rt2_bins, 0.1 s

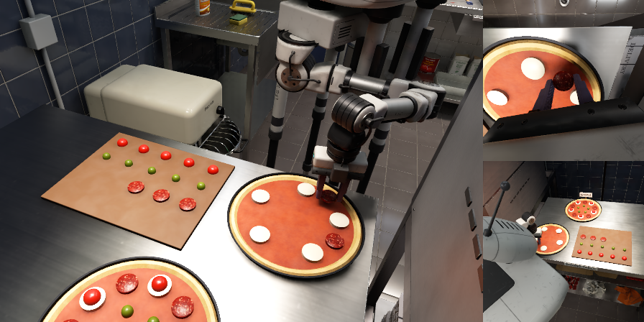R 460 339 45, 1 0 -100, -66 76 0, 38. Base. Camera 1020 640 614, -52 -58 -63, -76 64 4

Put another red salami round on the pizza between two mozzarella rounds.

0 128 128 128 128 128 128 167 128 128 128
